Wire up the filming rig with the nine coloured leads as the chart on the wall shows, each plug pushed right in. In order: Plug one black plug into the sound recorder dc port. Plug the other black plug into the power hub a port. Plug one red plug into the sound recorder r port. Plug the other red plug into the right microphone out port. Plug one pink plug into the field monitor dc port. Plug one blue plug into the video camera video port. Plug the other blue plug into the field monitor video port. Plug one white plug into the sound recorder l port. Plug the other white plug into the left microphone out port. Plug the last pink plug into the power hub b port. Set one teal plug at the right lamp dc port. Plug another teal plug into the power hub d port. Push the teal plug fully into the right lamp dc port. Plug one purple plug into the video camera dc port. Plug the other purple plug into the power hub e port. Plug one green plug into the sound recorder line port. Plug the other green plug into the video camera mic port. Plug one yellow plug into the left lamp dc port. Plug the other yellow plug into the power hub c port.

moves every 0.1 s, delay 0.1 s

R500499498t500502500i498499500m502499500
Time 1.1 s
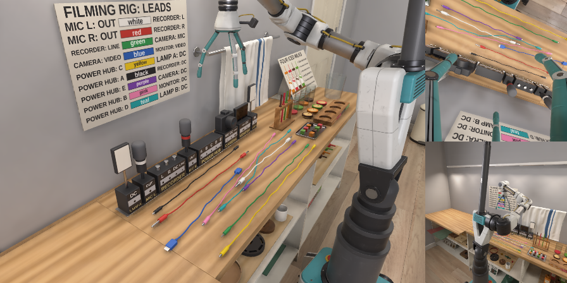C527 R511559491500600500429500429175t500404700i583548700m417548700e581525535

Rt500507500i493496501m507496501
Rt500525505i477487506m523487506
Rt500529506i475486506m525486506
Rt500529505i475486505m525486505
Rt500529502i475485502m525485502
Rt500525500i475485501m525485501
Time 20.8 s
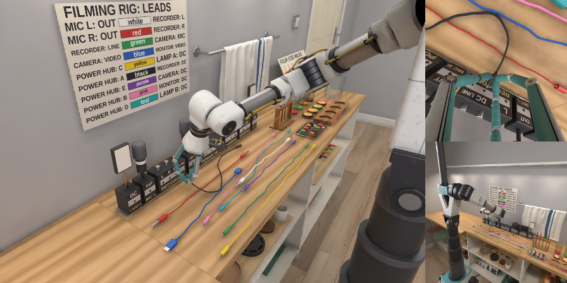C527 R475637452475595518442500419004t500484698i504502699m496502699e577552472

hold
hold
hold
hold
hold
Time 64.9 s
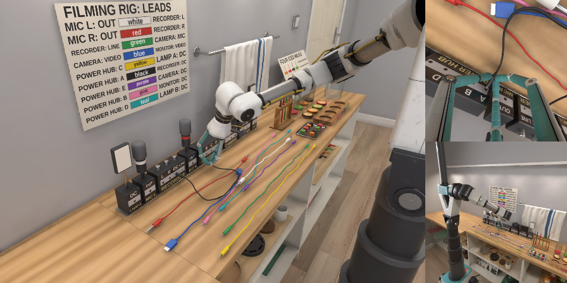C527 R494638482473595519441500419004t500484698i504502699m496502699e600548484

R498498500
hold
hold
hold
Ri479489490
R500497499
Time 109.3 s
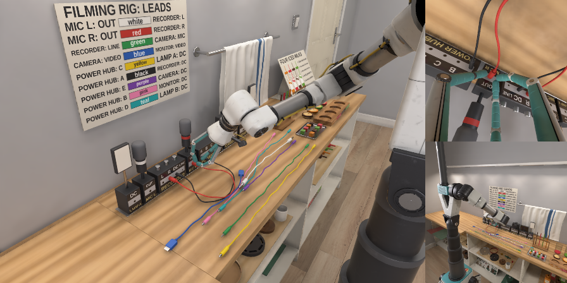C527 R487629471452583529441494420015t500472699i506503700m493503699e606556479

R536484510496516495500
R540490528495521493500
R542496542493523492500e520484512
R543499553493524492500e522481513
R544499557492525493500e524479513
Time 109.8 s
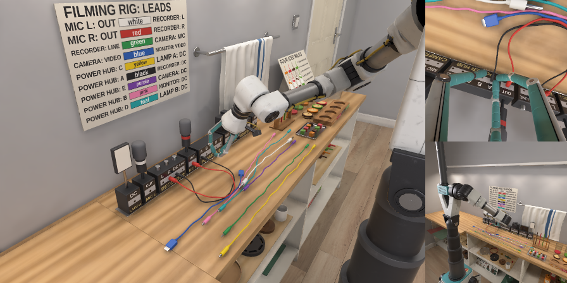C527 R504624479467588533423495437016t500471699i506503700m494503699e614552482

R544499557491525494500e524479512
R545499558491525494500
R544499558491524495500
R545500559491525496500
R545500558490525497500
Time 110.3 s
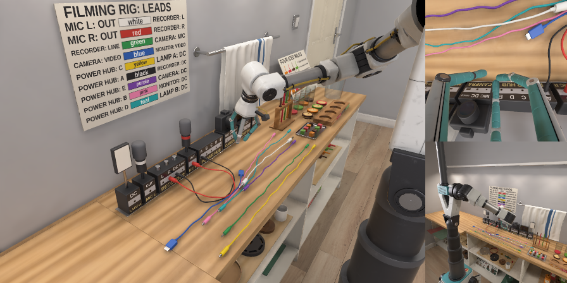C527 R528625508490595528403497476016t500471699i506503700m494503699e627542488

R546500559490525498500
R546499559490524499500
R546499559490524500500
R545500558490524500500
R545501557490524501500e499490504
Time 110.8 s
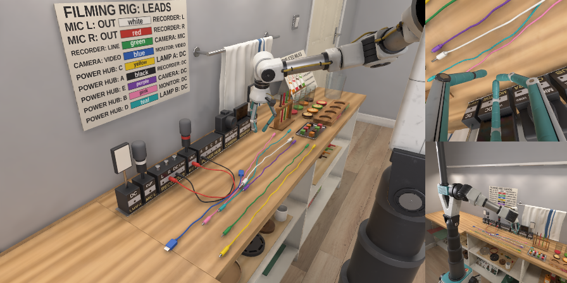C527 R550626534500599513401498515016t500471699i506503700m494503699e633535490

R540507550492522501500
R534511541493519502500
R525515528495514502500
R517512519497509501500
R510507509499505500500
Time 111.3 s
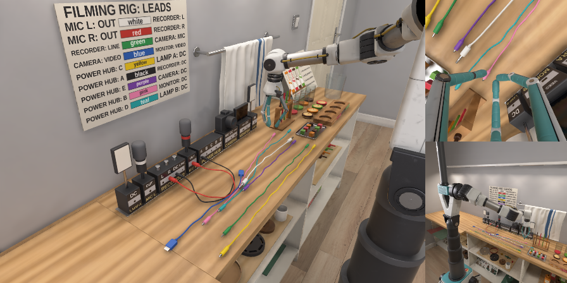C527 R565631554500600500410500544016t500471699i506503700m494503699e629535491

hold
hold
hold
hold
hold
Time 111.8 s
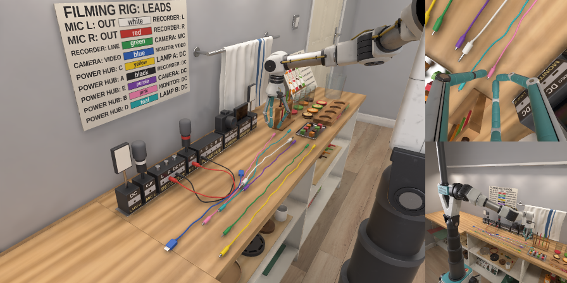C527 R567633555500600500411500546016t500471699i506503700m494503699e629535490

R500497498
hold
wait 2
R500504498
R500510497
R500518496
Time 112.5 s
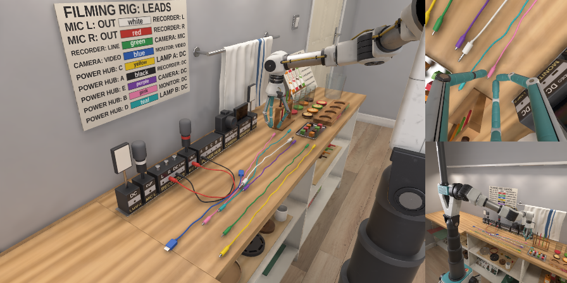C527 R567633555500600500411500546016t500471699i506503700m494503699e629535490

R501521497
R501521497
R501518498
R500513498
R500509498
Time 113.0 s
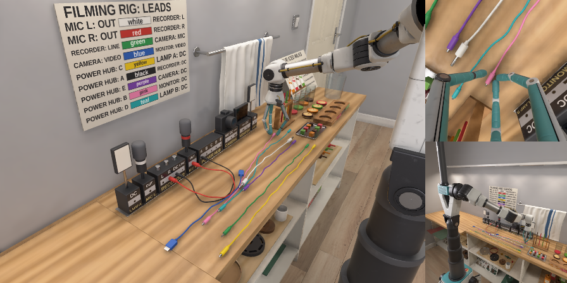C527 R567643555500600499411500546016t500471699i506503700m494503699e625540489

hold
hold
hold
Rt500504500i496499500m504499500
hold
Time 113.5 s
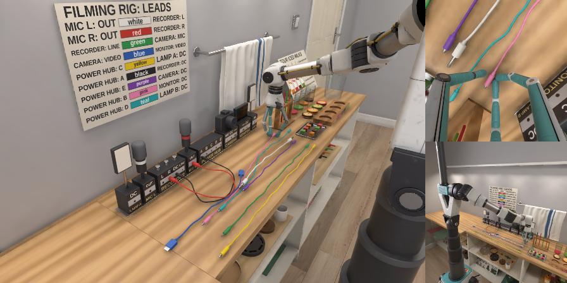C527 R567644555500600500411500546015t500472699i506502699m494502699e624541489

Rt500504500
Rt500504500i497499500
hold
Rt500504500
R502499498t500504500
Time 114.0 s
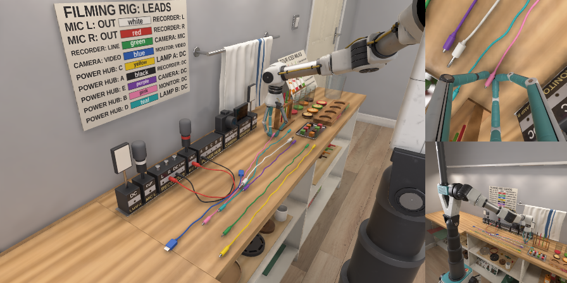C527 R567644555500600500411500546009t500479699i505502699m495502699e624541489

R502494498
R502484498t500500501m502500499
R501474499t500505498i490495495m510495495
R500471498t500513496i481490492m518490492
R500475498t500516494i477488489m523489489
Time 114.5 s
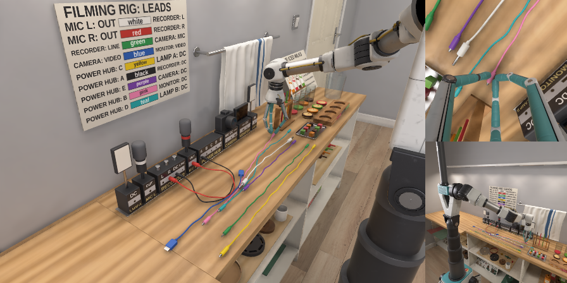C527 R567638555500600500411500546004t500483698i504500699m495500699e627539489

R500484498t500497502i498503501m501503501
Rt500498503m502504501
hold
Rt500503501
R500498498t500505500i497500499
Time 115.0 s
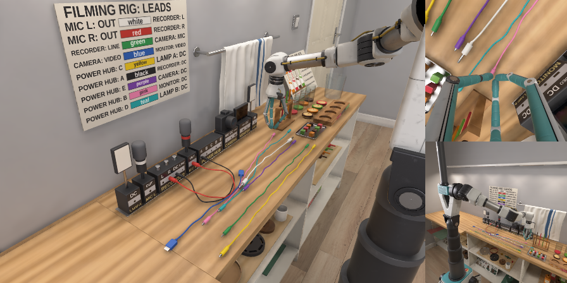C527 R567633555500600500411500546003t500487700i505502701m495502700e629536490

Rt500505500
R500501498t500506500
R500505498t500505500
R500512498t500506500
R500516499t500506497i490495496m510495496
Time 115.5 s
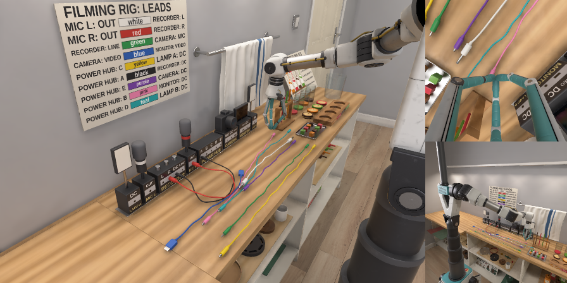C527 R567636555500600500411500546000t500493700i505503701m495503700e628537490

R501518499t500512494i482490491m518490492
R501517498t500517492i476486488m524486488
R501514498
R500510498e492504499
R500505498
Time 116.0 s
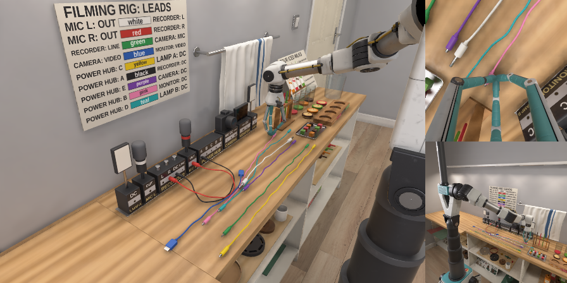C527 R567644555500600499411500546000t500495699i504502700m496502700e625540489

R500501499
hold
hold
hold
hold
Rt500496499i501502500m498501500
